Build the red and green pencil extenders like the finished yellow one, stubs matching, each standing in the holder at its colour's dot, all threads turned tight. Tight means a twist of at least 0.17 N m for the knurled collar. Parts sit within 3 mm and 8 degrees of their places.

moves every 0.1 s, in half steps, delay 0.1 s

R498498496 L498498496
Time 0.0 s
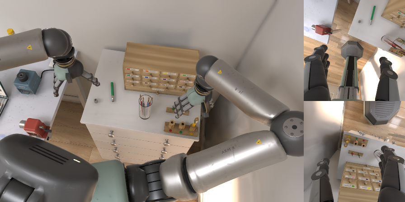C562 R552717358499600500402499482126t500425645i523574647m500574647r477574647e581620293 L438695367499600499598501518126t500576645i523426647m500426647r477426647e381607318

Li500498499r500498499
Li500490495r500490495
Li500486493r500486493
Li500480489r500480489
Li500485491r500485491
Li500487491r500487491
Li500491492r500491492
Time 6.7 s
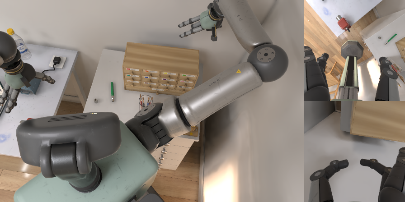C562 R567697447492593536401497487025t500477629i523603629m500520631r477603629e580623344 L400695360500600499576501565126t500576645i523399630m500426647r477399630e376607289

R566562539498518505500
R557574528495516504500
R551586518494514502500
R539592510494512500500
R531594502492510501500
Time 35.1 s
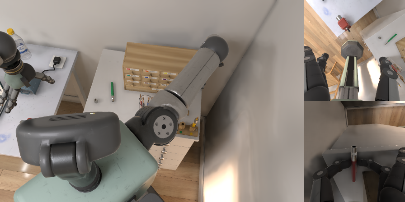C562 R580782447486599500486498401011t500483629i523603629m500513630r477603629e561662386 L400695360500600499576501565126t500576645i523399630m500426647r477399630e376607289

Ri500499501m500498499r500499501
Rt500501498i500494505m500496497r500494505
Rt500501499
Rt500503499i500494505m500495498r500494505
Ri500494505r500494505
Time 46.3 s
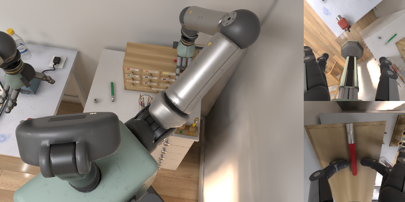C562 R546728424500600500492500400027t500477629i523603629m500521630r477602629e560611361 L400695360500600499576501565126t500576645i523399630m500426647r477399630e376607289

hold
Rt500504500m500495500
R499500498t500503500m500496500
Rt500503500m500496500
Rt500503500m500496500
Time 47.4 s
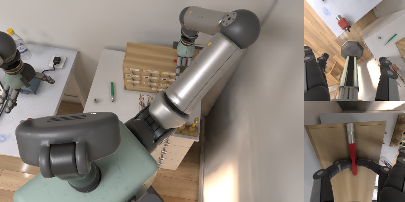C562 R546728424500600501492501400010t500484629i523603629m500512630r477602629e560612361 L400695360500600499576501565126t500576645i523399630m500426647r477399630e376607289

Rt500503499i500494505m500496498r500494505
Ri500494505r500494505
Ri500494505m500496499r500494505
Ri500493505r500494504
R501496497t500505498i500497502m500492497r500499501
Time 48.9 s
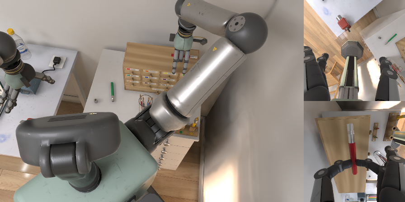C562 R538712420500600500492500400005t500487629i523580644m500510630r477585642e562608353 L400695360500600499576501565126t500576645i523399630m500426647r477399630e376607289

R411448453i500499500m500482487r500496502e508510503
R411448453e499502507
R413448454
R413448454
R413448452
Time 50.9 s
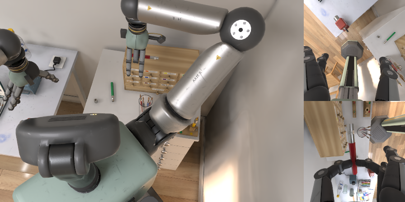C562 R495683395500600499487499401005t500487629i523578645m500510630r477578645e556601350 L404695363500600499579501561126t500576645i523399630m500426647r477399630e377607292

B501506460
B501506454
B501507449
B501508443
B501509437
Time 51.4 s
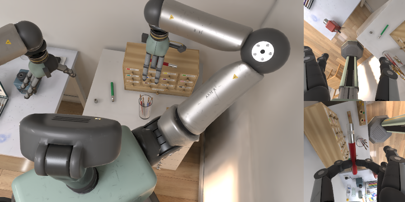C562 R514683388500600500471499404005t500487629i523578645m500510630r477578645e565601334 L418695372500600499588501547126t500576645i523399630m500426647r477399630e380607306

B501510434
B501511429
B501511426
B502511424
B502511420
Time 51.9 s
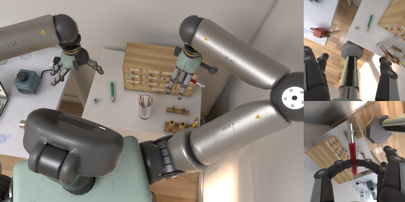C562 R540683370500600500446499416005t500487629i523578645m500510630r477578645e575601306 L444695380499600499598501521126t500576645i523399630m500426647r477399630e388607326

B502511419
B501511418
B501512417
B502512418
B502512417
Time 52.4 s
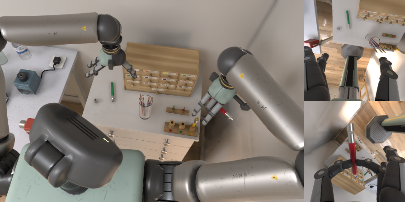C562 R564683342499600500423499436005t500487629i523578645m500510630r477578645e577601270 L476695381499600499599501490126t500576645i523399630m500426647r477399630e406607347

B502512419
B501512420
B501511424
B502510426
B502510430
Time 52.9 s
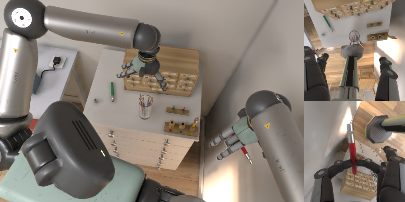C562 R577683308499600500407499463005t500487629i523578645m500510630r477578645e568601236 L504695373499600500592501461126t500576645i523399630m500426647r477399630e428607361

B501510434
B501509438
B501508443
B501507449
B501506455
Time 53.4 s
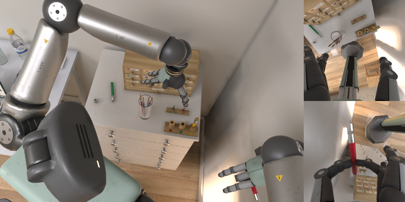C562 R580683281499600500401499486005t500487629i523578645m500510630r477578645e553601211 L525695360499600500580501440126t500576645i523399630m500426647r477399630e449607367

B501506461
B500505468
B500504474
B500502481
B500502488
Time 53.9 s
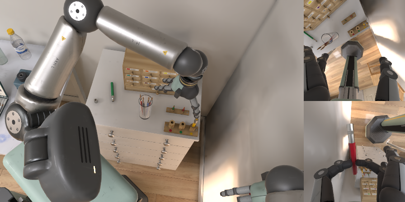C562 R578683266500600500400500499005t500487629i523578645m500510630r477578645e542601199 L534695352499600500571501430126t500576645i523399630m500426647r477399630e461607369

B500501495
hold
hold
hold
hold
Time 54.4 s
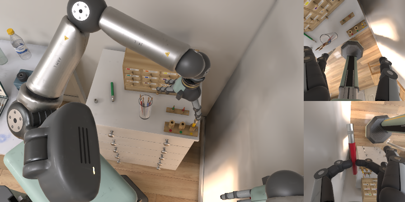C562 R578683264499600500400499500005t500487629i523578645m500510630r477578645e540601198 L535695351499600500570501429126t500576645i523399630m500426647r477399630e463607369

hold
R496506500e503508503 L496508500e504510498
R496524500i500499500m500481486r500499500e503524503 L496524502e504526498
R498538501e503538503 L498538501e504540500
R498546501e505544502 L498546501e504546500
R498546501e505544502 L497546499e504546500
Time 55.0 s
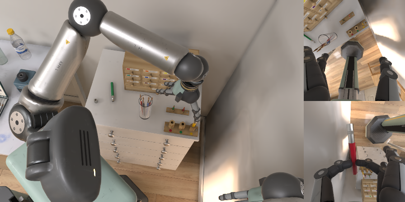C562 R578688264500600500400500500005t500487629i523577645m500510630r477577645e541605197 L535700351499600500570501429126t500576645i523399630m500426647r477399630e463612369

R496536500e500538504 L496536500e502542499
R496520500e495528504 L496522500e500530496
hold
hold
R496498500
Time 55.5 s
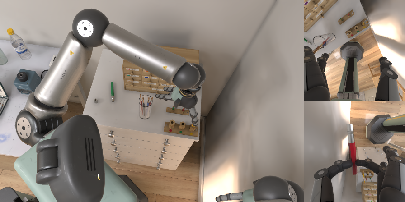C562 R578697264499600500400499500005t500487629i523577645m500510630r477577645e540614198 L535708351499600500570501429126t500576645i523399630m500426647r477399630e463621369

hold
hold
R495500504503508501500 Lt500497500m500503500
R493502509508516503500 L496498500t500493500m500507500
R491506515514526507500 Lt500491500m500509500
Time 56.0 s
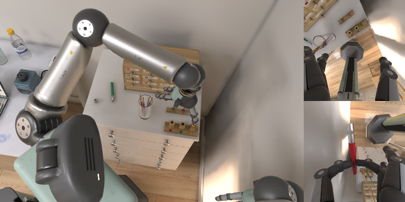C562 R578697264499600501400499503005t500487629i523577645m500510630r477577645e540614197 L535708351499600500570501429126t500575645i523399630m500427647r477399630e463621369

R489508520517534510500 Lt500490500m500510500
R489510526519544514500 Lt500490500m500510500
R487512531523552519500 Lt500492500m500511500
R484514535523554523500 Lt500494500m500511500
R484514533522552526500 Lt500494500m500511500
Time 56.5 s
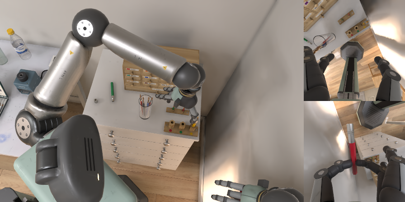C562 R576700271491598520408484537005t500487629i523577645m500510630r477577645e547627188 L535708351499600500570501429101t500561646i523399630m500442647r477399630e463621369

R485514532522552527500 Lt500494499m500511499
R485514532521550530500 Lt500493499m500511494
R485516530520546531500 Lt500492499m500511490
R485518530519542529500e517588473 Lt500492500m500511487
R485520530519538529500e490548472 Lt500491497m500510489
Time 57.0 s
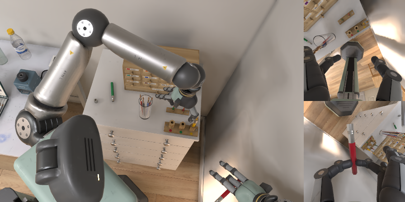C562 R572704281481587545443453567005t500487629i523577645m500510630r477577645e557652178 L535708351499600500570501429075t500553645i523399630m500460642r477399630e463621369

R482522529521534528500e467512468 Lt500491494m500504493
R481524527523532529500e459502465 Lt500490491m500503497
R480532530528532531500e461506469 Lt500491488
R479542533534532534500e465506474 Lt500490489
R478550535539530536500e475500482 Lt500494497i500499499m500504499r500499499
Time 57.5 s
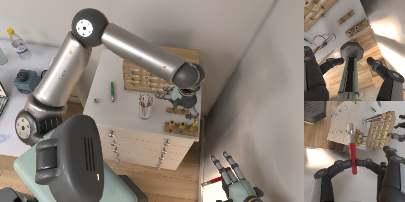C562 R568711290477569568483428567005t500487629i523577645m500510630r477577645e550659170 L535708351499600500570501429051t500538637i523399630m500469631r477399630e463621369

R477554533543528534500 Lt500496503i500501501m500511496r500501501
R474562535547524528500 Lt500503501i500499499m500499500r500499499
R474568535550520525500 Lt500499497i500498498m500497501r500498498
R473572533547520524500
R473574533542522523500
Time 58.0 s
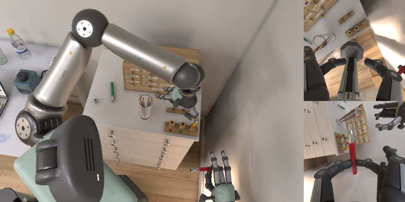C562 R562725301480528594521408532005t500487629i523577645m500510630r477577645e551665170 L535708351499600500570501429043t500533632i523399631m500473630r477399631e463621369

R473568533534522525500 Li500497497r500497497
R475560532526522526500
R476552530518522527500
R479544526512522528500
R483534522507522527500t500510494 L496502495499506498500
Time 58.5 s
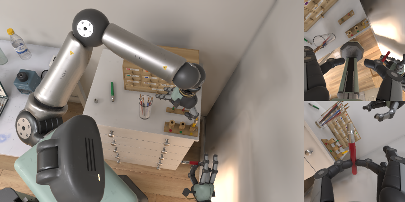C562 R556743310497496600547412498005t500487629i523577645m500510630r477577645e567692184 L535708351499600500570501429043t500531629i523399631m500471631r477399631e463621369

R485528521505522526500 L498508490498514494500
R486524519502522525500 L498516486498522490500
R488522518502522525500 L499522481496530486500
R487518516504522524500 L498526475497538484500
R487518516504522524500 L499528472499542481500
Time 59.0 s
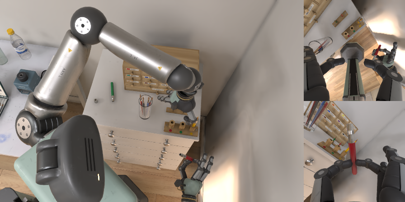C562 R554751315519494598566427482005t500487629i523577645m500509630r477577645e568711193 L536712347505600498558495419043t500531629i523399631m500471631r477399631e460623372

R489520515507524523500 L500530470500544480500
R489518515509522522500 L500532470502544480500
R490516513510518518500 L500532470501544478500
R493512509507516512500e469550520 L501530471503544477500
R492508508506512508500e469540509 L499532472506544478500
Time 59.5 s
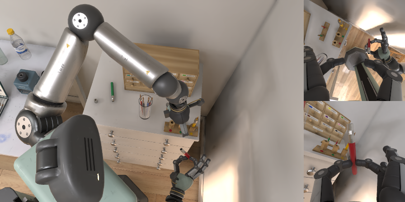C562 R552756319540493592574444464005t500487629i523577645m500509630r477577645e563729202 L537720339522597492518488402043t500531629i523399631m500471631r477399631e457626379

R493504505507508506500e476530504 L498532470506542478500
R495502504504504505500e483520501 L500530470508540477500
L500532470510540476500
R496500502e490506496 L502538469511542476500
R498500501502500499500e489506494 L507544471511540476500
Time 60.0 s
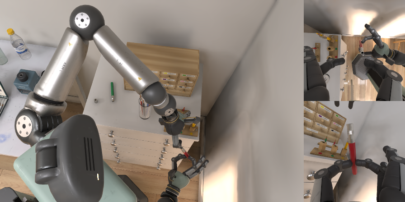C562 R551758321546492588575450456005t500487629i523577645m500509630r477577645e557736203 L538730331538592487476496403043t500531629i523399631m500471631r477399631e457631383

L519558473509530481500
R497498499500500500500 L527566476508518488500
L527560482504508494500
L523546488
L515532494
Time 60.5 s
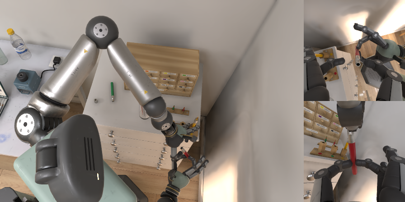C562 R551758321547492588575450456005t500487629i523577645m500509630r477577645e556736202 L544745324547587483453508412043t500531629i523399631m500471631r477399631e468641383

L509522496e518514492
R496498502 L506512498
L501506497
L500502500
L498502501
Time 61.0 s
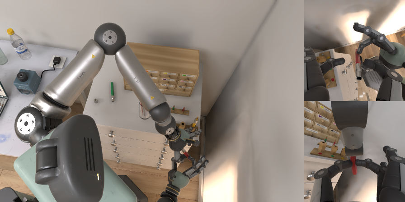C562 R551758321546492588575450456005t500487629i523577645m500509630r477577645e556736202 L547751322547587483453508412043t500531629i523399631m500471631r477399631e472645381

hold
hold
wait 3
L496496500
hold
hold
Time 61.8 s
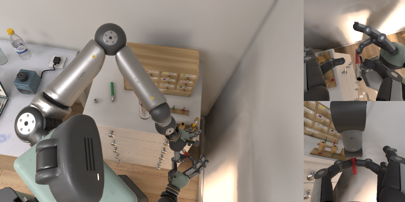C562 R551758321546492588575450456005t500487629i523577645m500509630r477577645e556736202 L547751322547587483453508412043t500531629i523399631m500471631r477399631e472645381

Lt500498499i500498498r500498498
L492500497t500495500m500504500
L489500494t500494500m500505500
L491500493m500505500
L491500495t500496500m500505500
Lm500505500
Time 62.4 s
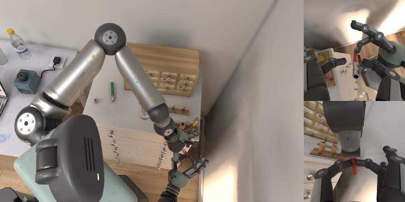C562 R551758321546492588575450456005t500487629i523577645m500509630r477577645e556736202 L546751321547586483453508412034t500527629i523400632m500475630r477400632e472645381

Lt500498500m500505500
Lt500497499m500505500
Lt500497499m500505500
Lt500496499m500505500
Lt500496500m500505500
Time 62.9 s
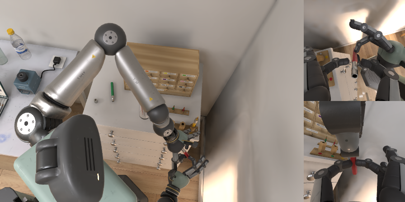C562 R551758321546492588575450456005t500487629i523577645m500509630r477577645e556736202 L545752321547586483453508412024t500523629i523400632m500482630r477400632e472645381

Lt500496500m500505500
Lt500496500m500505500
Lt500496500m500505500
Lt500496500m500505500
Lt500496500m500499500
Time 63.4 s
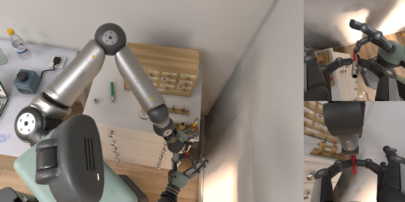C562 R551758321546492588575450456005t500487629i523577645m500509630r477577645e556736202 L545752321547586483453508412012t500518629i523400632m500488631r477400632e472645381

Lt500498500m500499500
Lt500496497i500499499m500508495r500499499
Lt500493494i500502501m500516490r500502501
Rt500508496m500485490 Lt500489492i500505504m500521486r500505504
Rt500503499m500494497 Li500506505m500519488r500506505
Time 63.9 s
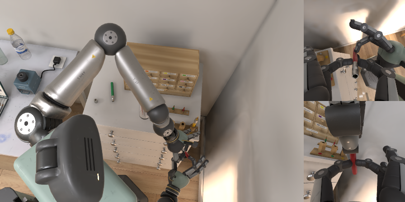C562 R551758321546492588575450456005t500487629i523577645m500509630r477577645e556736202 L545752321547586483453508412007t500515629i523402633m500490630r477402633e472645381

Rt500499500m500500501 Lt500489494i500504503m500519488r500504503
Rm500501500 Li500503502r500503502
Rt500499500m500501500 Li500503502r500503502
Rt500499500m500501500 Li500503502r500503502
Rt500497500i500503499m500504500r500503499
Rt500492500i500510495m500509500r500510495
